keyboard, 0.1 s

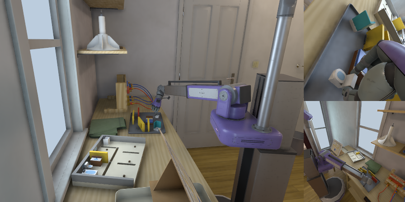R 43 615 1559, -26 97 3, -12 0 -99, 6, tips 15 28 122, 15 65 122, 6 34 79, -8 30 71, -17 31 64. Base. Camera 1471, 0 30 95, 100 -1 0

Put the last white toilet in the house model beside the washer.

> r13 x6
